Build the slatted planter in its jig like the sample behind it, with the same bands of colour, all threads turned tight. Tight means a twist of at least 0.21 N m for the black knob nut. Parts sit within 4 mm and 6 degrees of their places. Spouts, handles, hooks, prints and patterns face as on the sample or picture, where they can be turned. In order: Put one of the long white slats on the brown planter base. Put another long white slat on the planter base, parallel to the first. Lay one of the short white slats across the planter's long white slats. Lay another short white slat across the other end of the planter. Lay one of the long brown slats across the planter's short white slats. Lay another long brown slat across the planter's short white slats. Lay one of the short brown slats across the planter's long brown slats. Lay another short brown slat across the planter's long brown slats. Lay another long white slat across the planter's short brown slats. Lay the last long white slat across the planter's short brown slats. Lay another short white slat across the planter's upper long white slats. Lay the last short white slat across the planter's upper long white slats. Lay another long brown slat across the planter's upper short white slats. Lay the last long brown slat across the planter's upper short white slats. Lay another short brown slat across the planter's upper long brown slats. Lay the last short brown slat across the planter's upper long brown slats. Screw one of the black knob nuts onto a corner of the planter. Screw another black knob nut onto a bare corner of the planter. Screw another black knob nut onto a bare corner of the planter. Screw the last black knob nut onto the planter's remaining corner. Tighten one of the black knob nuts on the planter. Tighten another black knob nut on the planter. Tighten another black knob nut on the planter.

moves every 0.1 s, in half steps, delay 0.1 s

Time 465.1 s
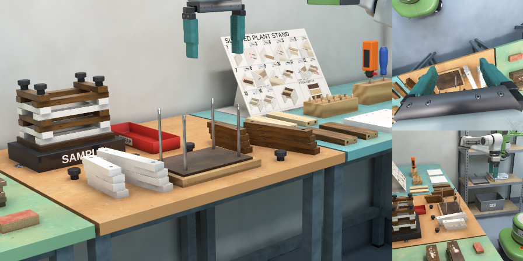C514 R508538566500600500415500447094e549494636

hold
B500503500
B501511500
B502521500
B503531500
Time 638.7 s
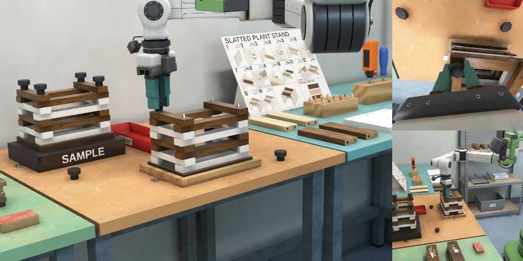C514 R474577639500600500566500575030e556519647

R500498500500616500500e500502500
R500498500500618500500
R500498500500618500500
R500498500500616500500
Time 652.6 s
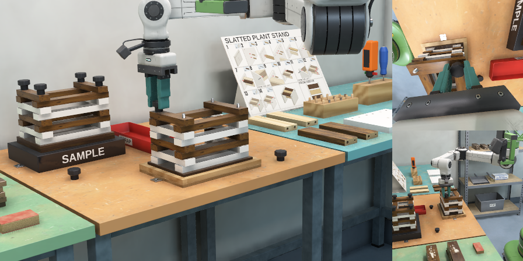C514 R474577639500600500441500581030e557517647

R500498500500616500500
R501498498498618499500
R501498498498618499500
R501498498500616500500
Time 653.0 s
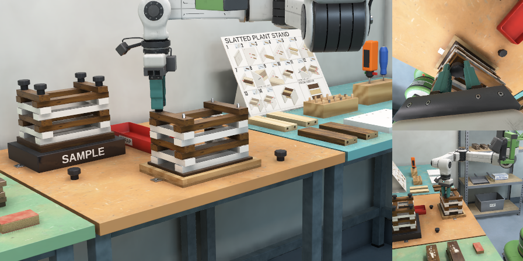C514 R474578640500600500520500598030e556520647

R501498498500616500500
R501498498500618500500
R501498498500618500500
R501498498500616500500e500502500
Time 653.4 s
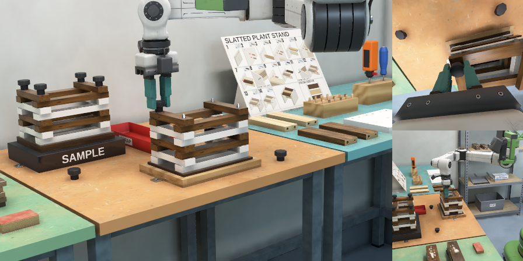C514 R474578640500600500586500550030e556519647

R501498498500616500500
R501498498499618502500
R501498498499618502500
R501498498500616500500
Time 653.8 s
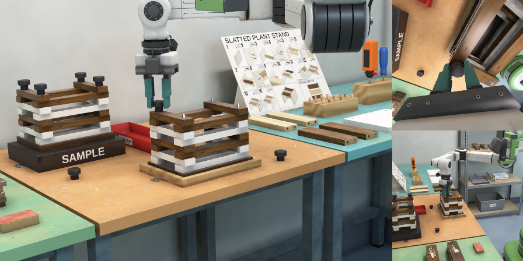C514 R474578640500600500595500470030e556519647

R501496498500616500500
R501496498500618500500
R500496500500610500514e500500500
R500496500500570500500
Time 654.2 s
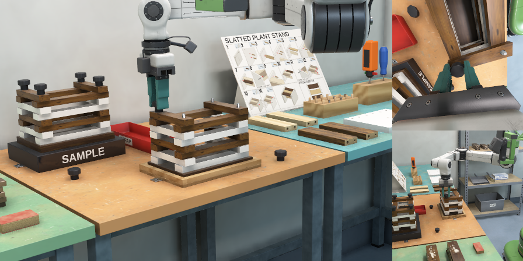C514 R474578640500600500542500409030e556518647

R500496500500528500500
hold
hold
hold
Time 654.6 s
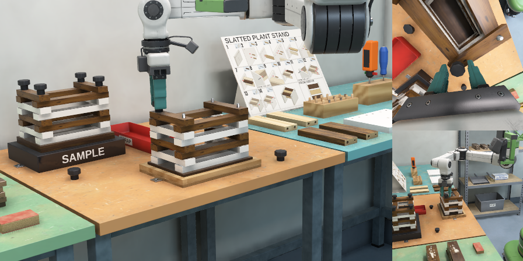C514 R474577640500600500522500402044e556518647

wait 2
R501480498
R503460503500496500504
R512448532500480500500
R523454564500458500500
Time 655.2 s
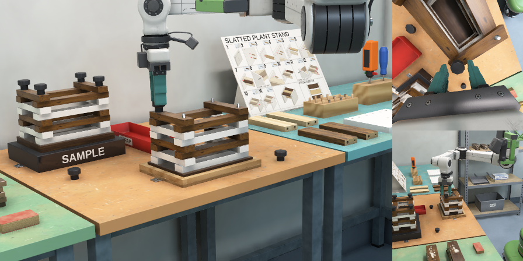C514 R474573640500600500523500403044e556516647

R534474588500434500500
R536498598499418502500
R537520601499412502500
R539536597502410501500
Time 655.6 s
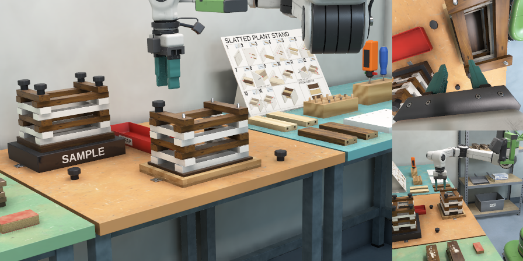C514 R480568656500600499561500421048e562514647

R534556588502408501500
R530572578502408501500
R523586564502408501500
R519596549502410501500
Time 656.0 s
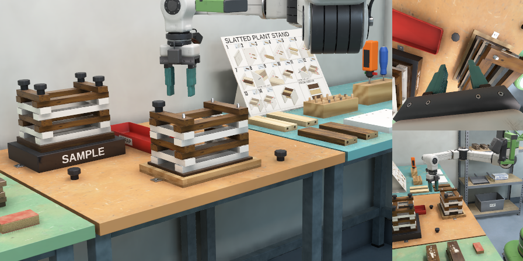C514 R488579675500600499596500473048e565521647

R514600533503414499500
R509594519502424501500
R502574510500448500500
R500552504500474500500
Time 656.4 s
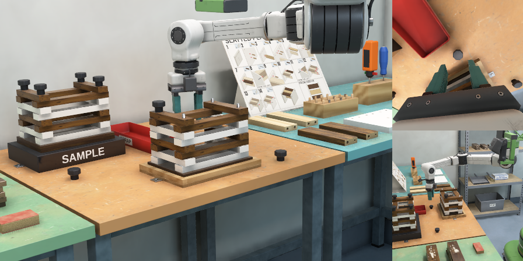C514 R491598682500600500595500533048e565531647

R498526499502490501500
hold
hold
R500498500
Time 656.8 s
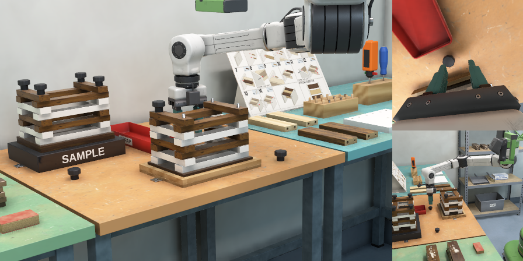C514 R491606683500600500590500544048e564535646

hold
R494502499
R480508495
R463516489500498500500
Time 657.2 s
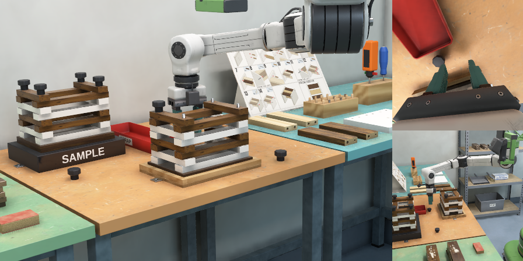C514 R490606683500600500590500544048e564535646

R446520484
R448524485
R463530489
R485534495
